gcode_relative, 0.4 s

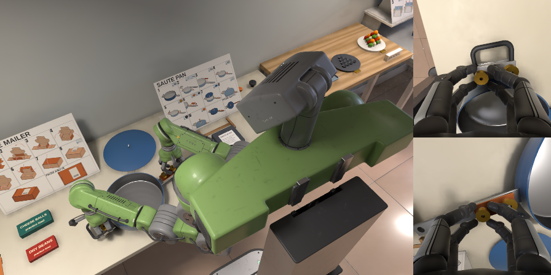R 525 141 888, 0 0 -100, 9 100 0, 19, tips 18 -17 147, 18 18 147, -18 15 147, -18 -16 147. L 408 491 885, 0 0 -100, 100 3 0, 17, tips 18 16 147, 18 -17 147, -18 -17 147, -18 17 147. Base. Camera -262 354 2041, 57 -28 -77, -48 -88 -3

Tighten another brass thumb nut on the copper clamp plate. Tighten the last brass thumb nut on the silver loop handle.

T1 G91 G1 X-0.3 Y0.3 Z0.4 A0.1 B0.0 C50.3 S14.8
T1 M100 (thumb) -0.2 1.3 -0.1
T1 M100 (index) 0.0 -3.6 -0.5
T1 M100 (ring) 0.0 1.1 -0.1
T2 G91 G1 X0.1 Y0.3 Z-0.1 A0.0 B0.1 C48.5 S14.6
T2 M100 (thumb) -0.1 -0.9 -0.3
T2 M100 (index) 0.0 2.3 -0.2
T2 M100 (middle) 0.0 3.4 -0.1
T2 M100 (ring) 0.0 -1.8 0.1
